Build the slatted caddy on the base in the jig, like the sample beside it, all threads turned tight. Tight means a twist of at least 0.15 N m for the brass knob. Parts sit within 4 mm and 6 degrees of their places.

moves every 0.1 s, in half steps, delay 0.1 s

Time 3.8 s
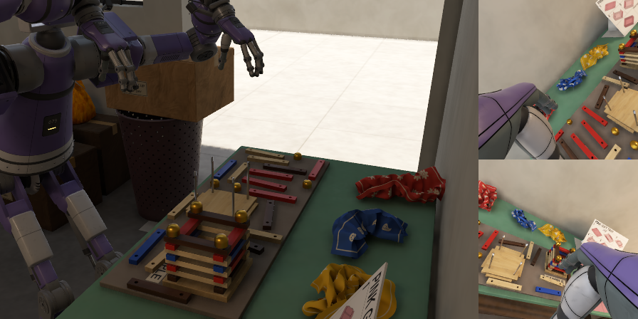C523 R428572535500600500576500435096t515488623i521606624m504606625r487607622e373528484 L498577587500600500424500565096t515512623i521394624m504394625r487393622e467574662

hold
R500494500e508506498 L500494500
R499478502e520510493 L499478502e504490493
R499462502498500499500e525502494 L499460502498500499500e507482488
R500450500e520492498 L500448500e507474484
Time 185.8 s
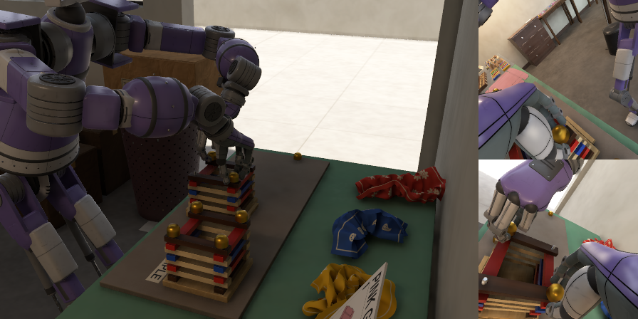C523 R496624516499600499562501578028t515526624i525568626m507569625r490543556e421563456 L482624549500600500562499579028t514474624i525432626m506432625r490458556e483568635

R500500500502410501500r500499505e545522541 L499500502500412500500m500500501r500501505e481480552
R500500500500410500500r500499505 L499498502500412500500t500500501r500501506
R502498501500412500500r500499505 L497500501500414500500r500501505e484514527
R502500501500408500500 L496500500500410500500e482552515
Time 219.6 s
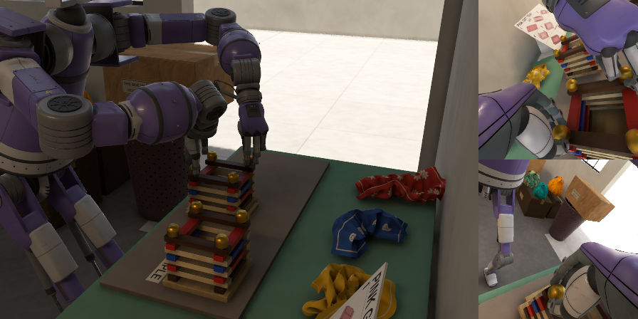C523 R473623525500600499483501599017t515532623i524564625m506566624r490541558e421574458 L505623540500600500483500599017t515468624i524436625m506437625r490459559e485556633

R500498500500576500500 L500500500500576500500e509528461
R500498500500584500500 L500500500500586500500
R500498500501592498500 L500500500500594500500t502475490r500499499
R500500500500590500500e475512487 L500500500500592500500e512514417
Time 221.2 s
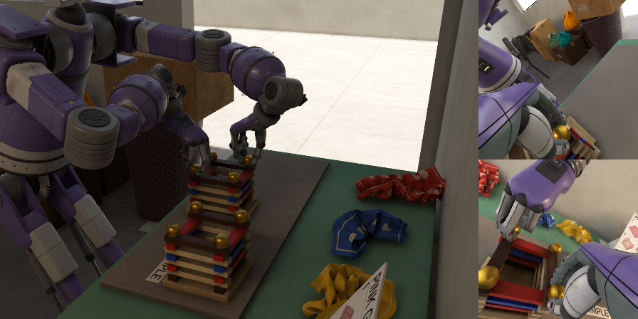C523 R473623526501600500577500437017t515532623i524564624m506565625r490542556e430583470 L505623539499600500577500436017t515469624i524436625m506437625r490457556e482563578

R501496498499492502500t500503499i500498499m500498499e503474490 L501498503501492498500t500496499i500502499m500502499
R499496497500454500500t500499500i500501500m500501500e479456457 L501498503501454498500t500501500i500499500m500499500
R499498497502414501500t500499500i500502500m501502500 L502498501500412500500t500501500i500498500m500498500e516504544
R498498499501392503500t499500500m500502500 L502498501500390500500t501501500i500498500m500498500
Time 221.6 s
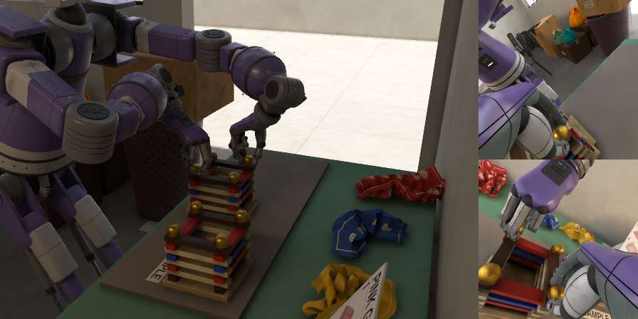C523 R473623526500600500585500447020t516530624i525564624m506566625r490542556e429579467 L505623539500600500584500446020t514470624i524435625m506436625r490457556e483563579

R498500499500388500500 L502500501500388500500t501502500i500498500m500499500
R498502499500390500500m500499500 L501500503499392502500t501503500i500498500m500498499e521506613
R499500497502390501500i500499500m500499500 L501500503497392501500
R499498497503400499500t500501499 L499498502497400501500t500501500
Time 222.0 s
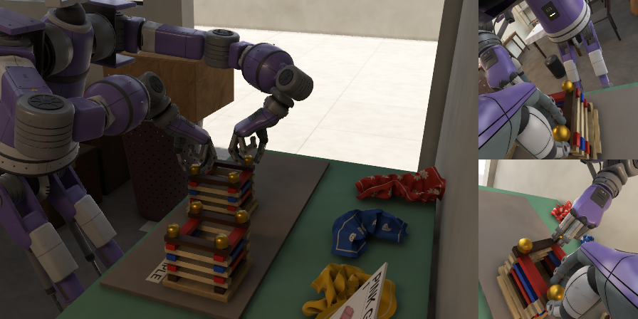C523 R472623525499600499597501523023t515529624i525566625m506567625r490542556e414571453 L506623540500600501597500523025t515472624i524432625m506433625r490457556e487565598

R501498498503408499500 L499498502497408501500t500501500i500501500r500501503e498494601
R501498498503414499500 L500498500497412501500i500501500m500500501r500502506
R504498498502414501500i499499500 L500498500497412501500r500503507
R503500499502414501500 L497502501499414502500i499500500r500501505e488476572
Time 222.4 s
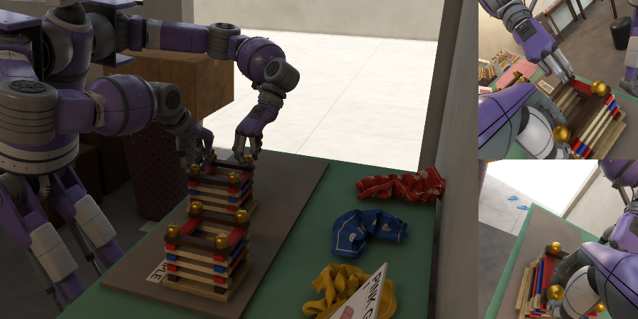C523 R472623525500600499560501580022t515529623i525566625m506567625r490542556e411564450 L506623540501600500560499580027t515474624i524432625m506432625r490458559e487564620

R501500503503420499500i499498500 L499500502500420500500r500500503e491458550
R499500502503428499500i500498499 L497498501498428499500
R500500500500432500500t500501500i500498499 L498498499498432499500r500500501
R502500501498432499500 L497500501499432502500
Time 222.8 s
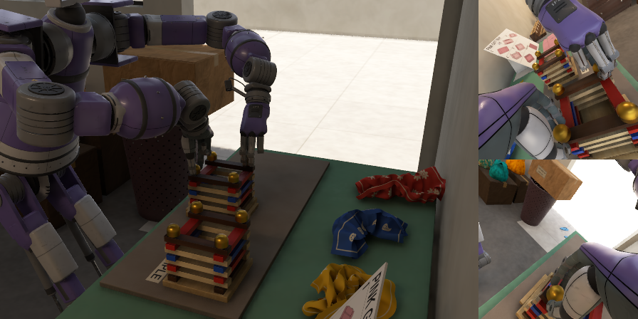C523 R473623525500600500506500600022t515529623i524565625m506567625r490542556e418567454 L506623540501600501505499600027t515474624i524432625m506432625r490459564e485557631

R502500501498432499500 L497500501499434502500r500500501e497494510
R503500499500432500500 L498500499499434502500r500500501e497530512
R503500499500428500500 L499500497500428500500r500500501e500554500
R502500501498414499500e558486558 L501500498501410498500
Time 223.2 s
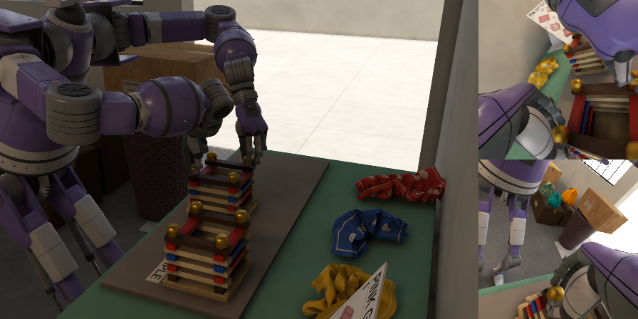C523 R473623525500600500457500590022t516529623i524565624m506567625r490542556e428569462 L505623540500600500458499591027t515474624i523432625m506432625r490460565e484556634

R502500501498410499500t499502500 L503496499499406497500
R500500500499440502500 L501496498497440498500
R500500500 L501500498498478499500
R500500500498496499500
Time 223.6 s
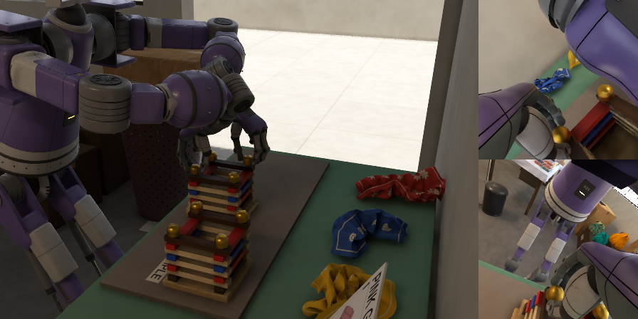C523 R473623525500600501415499553022t515529623i524565624m506567625r490542556e438567473 L505623540500600499416501554027t515474624i523432625m506432625r490460566e486562629

hold
Ri500499500
Rt499498501i500503501m500498501r500498510 Lt500498500i500503500m500504500
R500502500m500496501 Lt500496500i500505500m500505500
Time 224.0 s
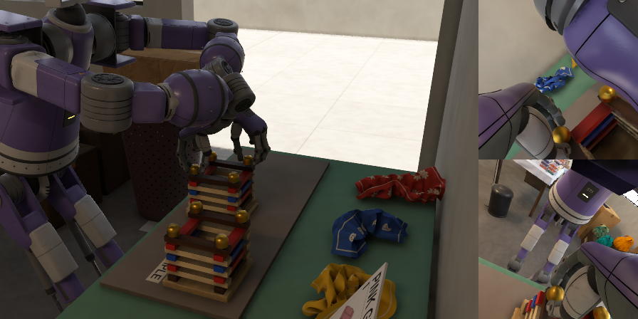C523 R473623525500600500414500552022t515529624i524565624m506567625r490542556e438567474 L505623540500600500415501553027t515474624i523432625m506432625r490460566e486563628

R500504500t500498501 L500502500m501505500
Rt501505499i499498500m500498499r500500502 L500502500502500501500t500496500i500505500m501506500
R501502498500510500500t502515496i499493499m500495497r500500498e495494492 L499502502502510501500t500495499i500502499m500503498
R501502498500548500500t502524492i498489497m499490495r500500497e476496467 L499502502502546501500t501485496i499507498m499507497r500500498
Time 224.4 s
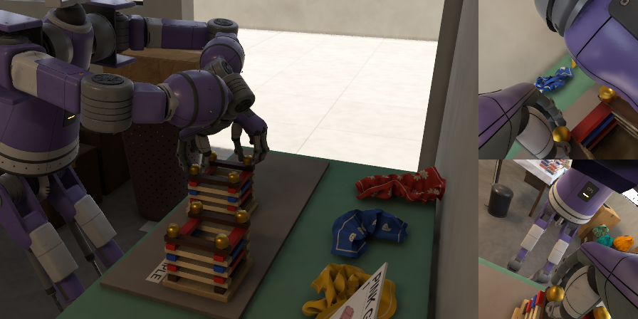C523 R473623525500600500414500552023t515528624i524567625m506565626r490540566e438567474 L505623540500600500415500553021t515472624i524436626m507436626r490460566e486563628

R498500499500584500500t502517495i499493498m499491496r500500497 L499504502502582501500t502476491i498511496m499511494r500500497
R498498499500588500500t502518494i499492497m500490496r500500497 L499502502500588500500t502475491i498513496m499513495e493468528
R498498499500576500500t503520493i499491497m500489496r500500497 L499500502497578501500t502475491i498514495m500514494r500500497e498450508
R498498499500572500500t503523491i499490497m500488495r500500497 L502500501499572502500t502476491r500500497
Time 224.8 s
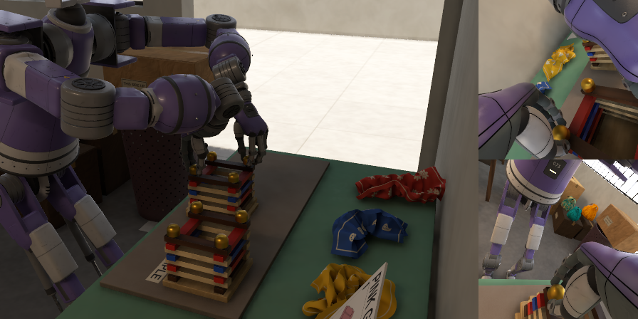C523 R473623525500600499448500585018t515531624i523565625m506564625r490540562e430567464 L505623540500600501448499586018t515469624i524436625m506437625r490460563e484559634

R498498499501570498500r500500497 L502500501500568500500
R497498501501570498500t503523492i498488497m500486495r500501497e453488462 L502500501500568500500r500500497
R499498502503570499500 L502500501500570500500
R499500502500570500500 L502500501500572500500
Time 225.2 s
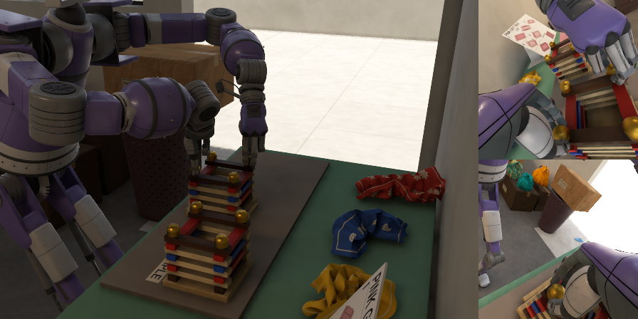C523 R473623525500600499498501600018t515532624i524565625m506564625r490541559e420566456 L505623540500600501497499600018t516469624i524437625m507437625r490459560e485556632

R498500499500576500500t503524491m499487494r500501498 L500500500500578500500r500499498
R498500499500578500500t503523492i498489497m499488495 L500500500500578500500e511520442
R497500501500580500500t503524491i498489496m499487494r500501499 L502500501500582500500
R497500501500580500500r500501499 L502500501500582500500r500499499
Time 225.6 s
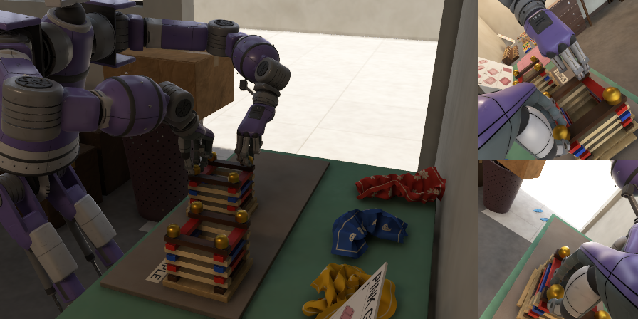C523 R473623525500600499551501586018t515531624i524564625m506564625r490542556e412562450 L505623540500600500550500586018t516469624i524437625m507437625r490459557e487563623

R499500502500584500500i498488496 L502500501500584500500
R499500502500592500500 L502500501501590498500e501498401
R499500502500598500500 L502500501501596498500
R501500503498606499500 L502500501501604498500
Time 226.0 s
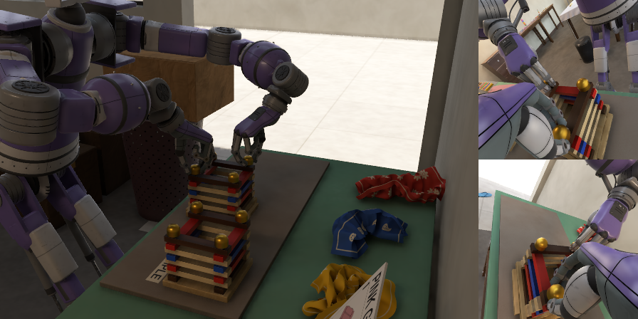C523 R472623525499600500591501541017t515532624i524564625m506564625r490543555e412565451 L505623539500600499592501540018t516469624i524436625m507437625r490458556e488565604

R501498503498608499500 L502500501501606498500e476490395
R501498503498614499500 L500500500501612498500
R502498501498606499500e579516578 L500500500501604498500
R501500503498568499500e554496553 L500500500500568500500
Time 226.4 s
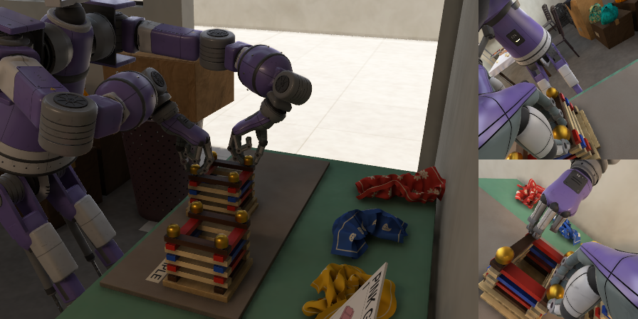C523 R472623525500600501593501463017t514531624i524564625m506564625r490543555e426574462 L505623539500600499593500463018t516469624i524437625m507437625r490458556e484563582

R502498501497526501500 L502498501500526500500
hold
Rt504522492i498490496m499489495
Rt504516495i499492498m499492497
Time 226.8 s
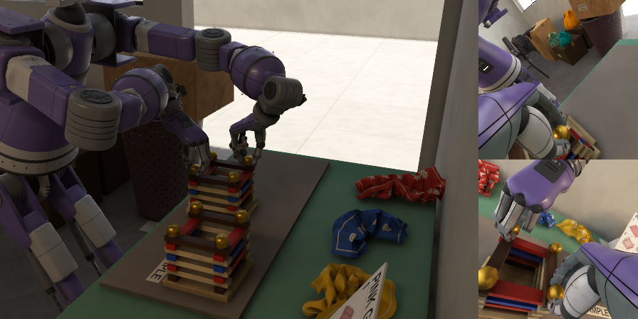C523 R472623526500600501577500437017t514531624i524564625m506564625r490543555e432574469 L505623539499600500577500436018t516469624i524437625m507437625r490458556e482563578

Rt503513496i499494498m500493497 Lt501480493i498511497m499511496r500499500
Rt500505498i500497499m501497499 Lt500492498i499504499m500504499
R500498500500496500500t499500500i499500500m501500500e504480498 L502498501500494500500t500501500i500499500m500499500r500501500
R500498500500460500500t499499500i500501500m500501500e483456469 L502498501500460500500i500499500r500501500
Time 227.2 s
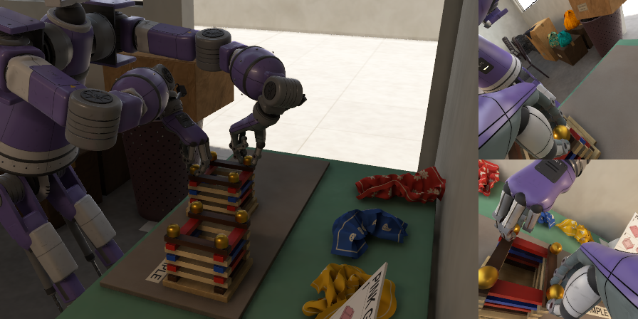C523 R472623526500600500577500437019t515530624i524565625m506564625r490543555e432574469 L505623539500600500577500436018t516469624i524436625m506437626r490457556e482563578

R500498500500416500500t499499500i500502500m500502500 L502498501500418500500t500502500i500498500m500499500
R498498499500394500500t499499500i500503500m500503500 L502500501500394500500t501502500i500498500m500499500e524506570
R499500497500388500500i500502500 L500502500500386500500t500503500i500498500m500499499
R499500497500392500500i500499500 L500500500500390500500m500499499
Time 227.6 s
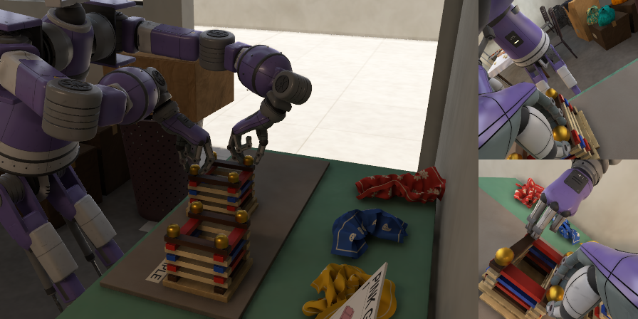C523 R472623526500600500598500481023t514528624i524567625m506566625r490543555e424566459 L506623540500600500598500480023t515472624i524434625m506434626r490458556e485564586

R498500499502398501500 L499498502497396501500t500501500m500499499e515502616
R498500499502406501500t500498500i500499500r500499503 L499498502497406501500
R501498498502416501500r500498505 L499498502497416501500r500500502
R501500498502424501500t501499500 L500500500497422501500e496494581
